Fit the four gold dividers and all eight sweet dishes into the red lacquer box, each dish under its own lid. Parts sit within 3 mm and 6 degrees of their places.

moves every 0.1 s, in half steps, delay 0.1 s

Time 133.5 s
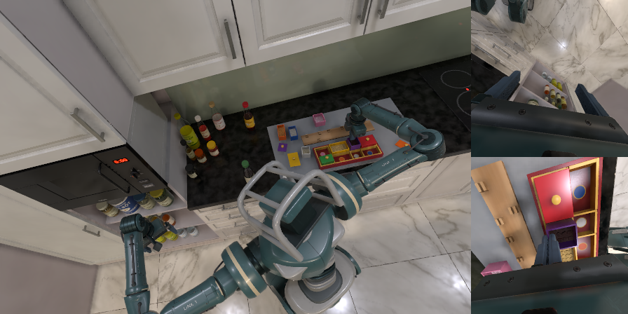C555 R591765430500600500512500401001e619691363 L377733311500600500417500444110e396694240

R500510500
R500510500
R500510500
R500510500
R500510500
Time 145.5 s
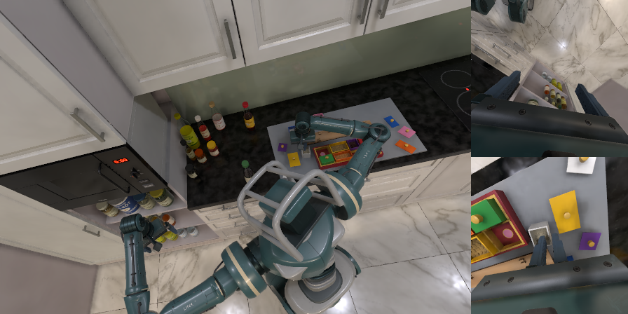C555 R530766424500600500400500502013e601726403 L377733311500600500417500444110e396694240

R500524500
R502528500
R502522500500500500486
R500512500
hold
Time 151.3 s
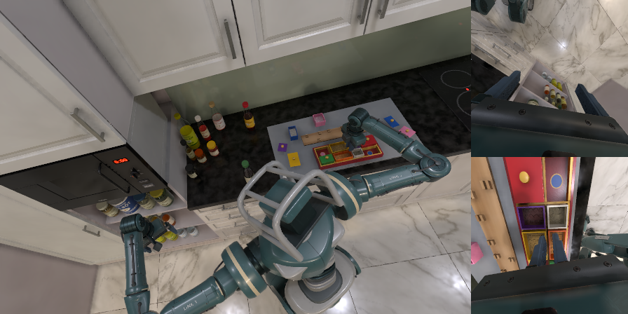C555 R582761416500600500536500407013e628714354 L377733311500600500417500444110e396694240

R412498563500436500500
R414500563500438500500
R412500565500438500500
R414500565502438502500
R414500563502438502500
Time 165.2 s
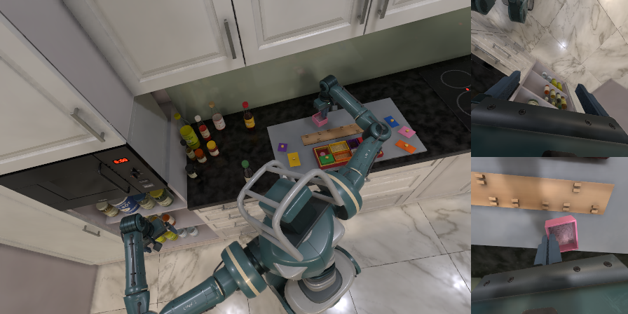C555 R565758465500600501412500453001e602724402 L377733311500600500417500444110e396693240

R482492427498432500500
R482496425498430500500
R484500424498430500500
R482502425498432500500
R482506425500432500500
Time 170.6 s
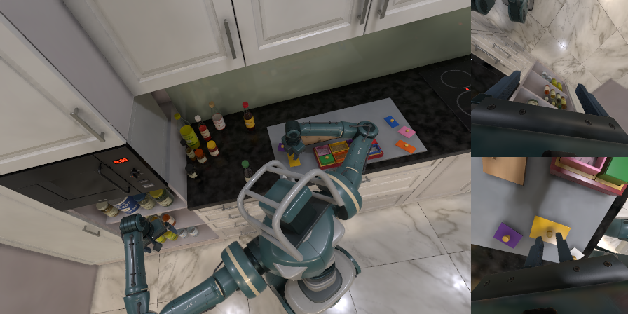C555 R519770417500600500560500420025e592729409 L377733311500600500417500444110e396693240

R500520500
hold
hold
R500496500
R502476500500504500500
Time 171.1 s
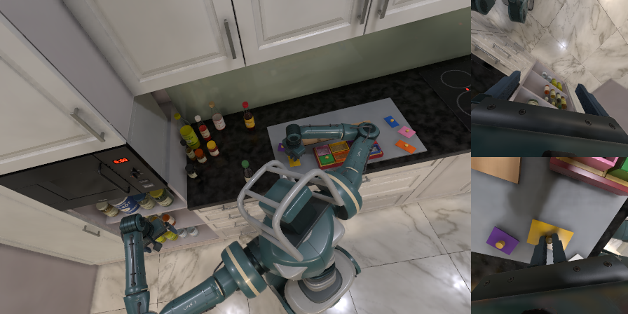C555 R519775417500600500560500420012e593730408 L377733311500600500417500444110e396693240

R508452500500512500500
R526438503500534500500
R546436505500554498500
R564448508500564498500
R574464510500566500500
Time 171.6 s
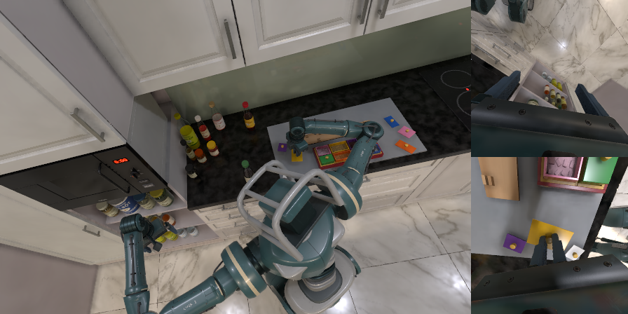C555 R525763417500600500539500408012e597726406 L377733311500600500417500444110e396693240

R584478510500568500500
R586486509500568500500
R586494509498566500500
R586498509498566500500
R586502509500568500500
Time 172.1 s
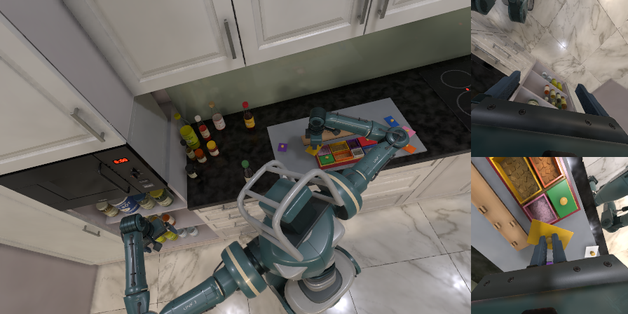C555 R546757419499600500478500402012e613721390 L377733311500600500417500444110e396693240

R586504509500566498500e540490433
R586506509500562498500
R582510510500556500500
R562518508500536500500
R536524505500514500500
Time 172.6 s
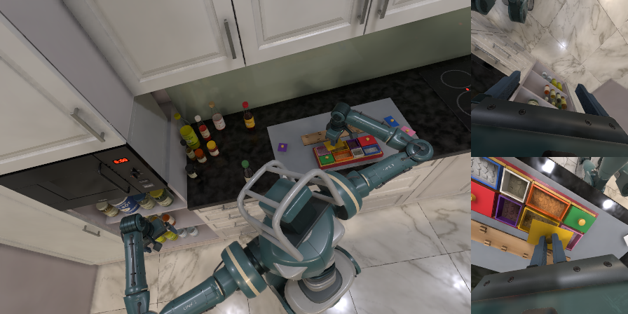C555 R570758422499600500427499431012e624717371 L377733311500600500417500444110e396693240

R514518502
R504508500
hold
hold
hold
hold
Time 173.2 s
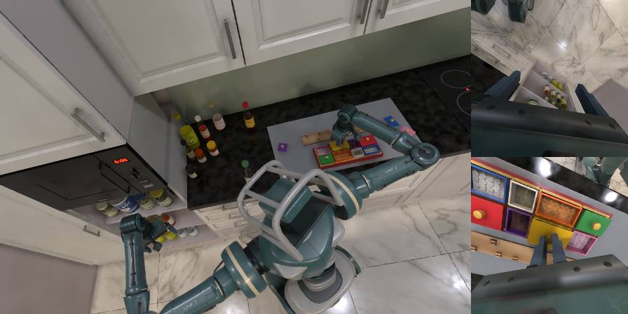C555 R575762422499600500423499436012e625716367 L377733311500600500417500444110e396693240

hold
R500502500
R500504500
R500508500
R500508500
R500508500
R500508500
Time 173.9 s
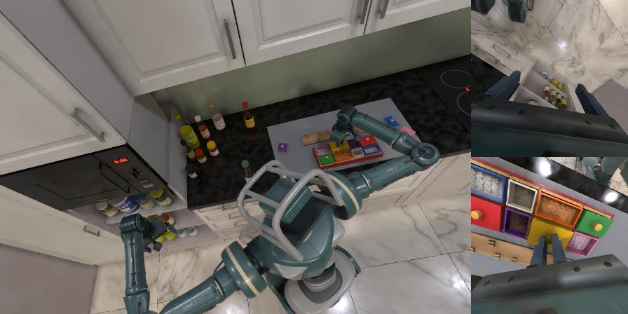C555 R575763422499600500423499436012e625716367 L377733311500600500417500444110e396693240

R500510500
R500510500
R500500500
hold
hold
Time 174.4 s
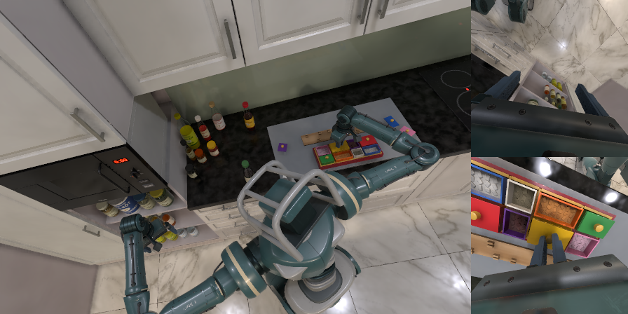C555 R574764422499600500423499436012e625716367 L377733311500600500417500444110e396693240

hold
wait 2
R500500502
R500500504
R500502504
R500502504
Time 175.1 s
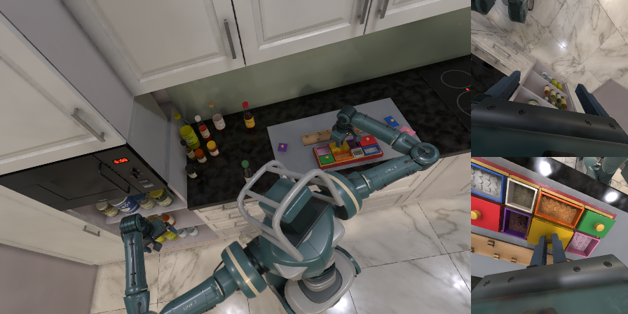C555 R575764422499600500423499436012e625716367 L377733311500600500417500444110e396693240

hold
hold
R500502500
R500504498
R500506498
R500506498
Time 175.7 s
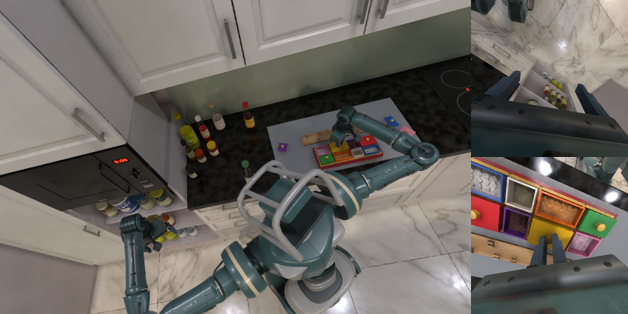C555 R575765423499600500423499436012e625716367 L377733311500600500417500444110e396693240

hold
hold
R500502498500500498514
hold
R500500500
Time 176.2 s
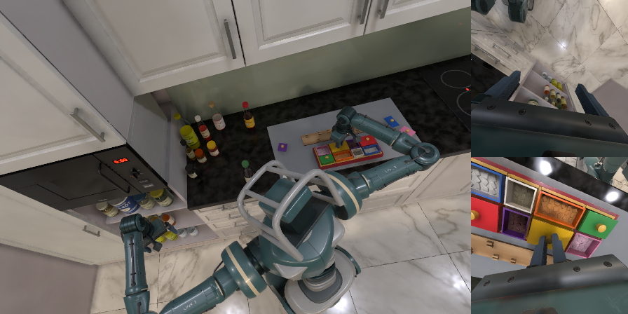C555 R574765422499600501423500436014e625715366 L377733311500600500417500444110e396693240

hold
R498492500
R492474502
R470464507
R428474516500502500500
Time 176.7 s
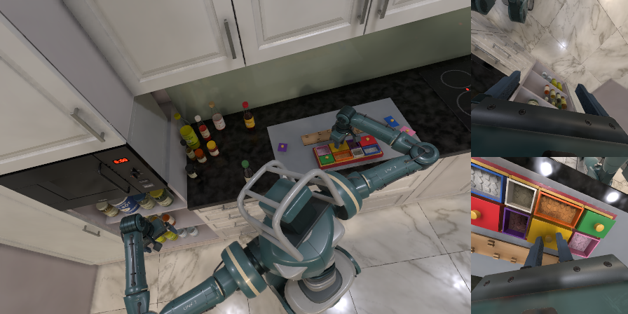C555 R574763422500600500423500436026e625716368 L377733311500600500417500444110e396693240

R395488523500506500500
R379496526500506500500
R375500526500506500500
R375500526500508500500
R373500526500508502500
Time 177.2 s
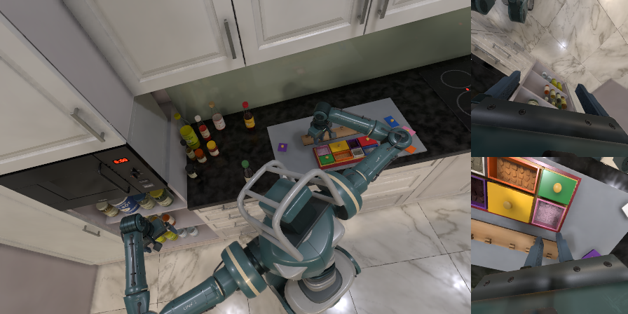C555 R548759428500600500421500439026e611722393 L377733311500600500417500444110e396693240

R373500526500506502500e392518581
R377504526500506500500e394508567
R385510523502506500500e396508553
R407520519
R446532512
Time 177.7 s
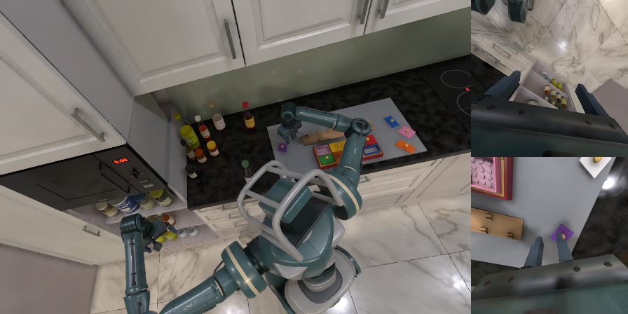C555 R514760436501600500417500445026e583727414 L377733311500600500417500444110e396693240

R478534505500500502500
R496520502
hold
hold
R500500500
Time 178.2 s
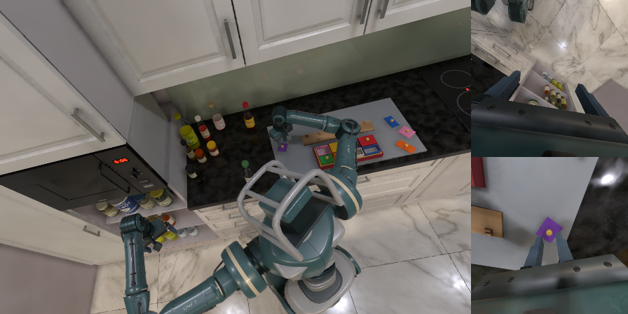C555 R507766438500600500416500445026e577729416 L377733311500600500417500444110e396693240

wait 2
R500522500
R502542500
R502544502
R500534502500500500474
R500520500
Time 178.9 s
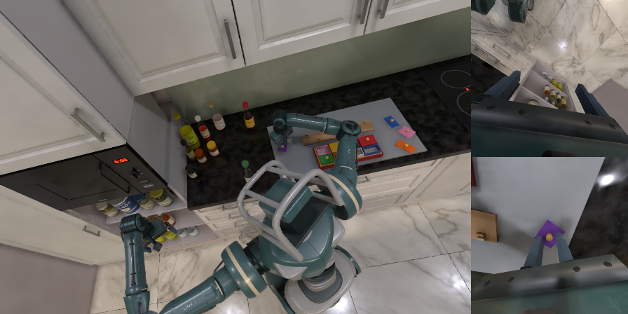C555 R507772438500600500416500445026e578732415 L377733311500600500417500444110e396693240

hold
hold
R500496500
R502478500
R508456500
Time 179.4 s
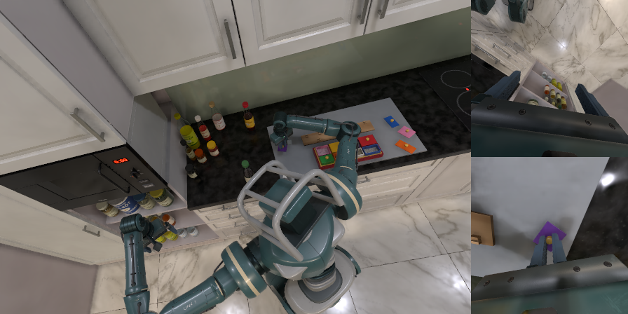C555 R507775438500600500416500445011e578733415 L377733311500600500417500444110e396693240

R532436495500494500500
R560426492500490500500
R588438487500486500500
R608460485500484500500
R618480483500484498500
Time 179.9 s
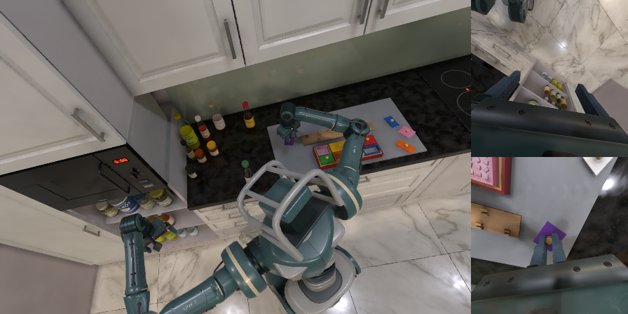C555 R519759436499600500420500440011e587727412 L377733311500600500417500444110e396693240

R622492482498484498500
R620500482498482498500
R618500483500482500500
R621500480500484500500
R622500482500484500500
